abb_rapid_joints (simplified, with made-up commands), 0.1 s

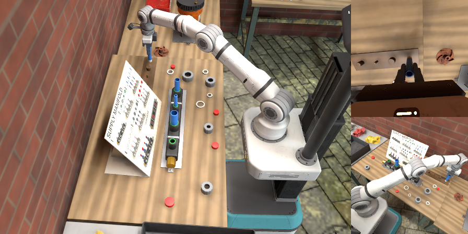R joints 39 62 42 0 77 -36, 635 -463 86, -1 0 -100, -5 -100 0, 19. Torso joints 429. Base. Camera 476 941 1276, 1 -63 -78, -100 -2 1
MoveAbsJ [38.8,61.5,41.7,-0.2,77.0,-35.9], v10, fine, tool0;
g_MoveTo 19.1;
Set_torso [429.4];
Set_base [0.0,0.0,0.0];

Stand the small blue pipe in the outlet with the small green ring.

MoveAbsJ [38.8,60.8,38.9,-0.2,80.5,-35.9], v150, fine, tool0;
g_MoveTo 11.0;
Set_base [0.2,0.0,0.0];
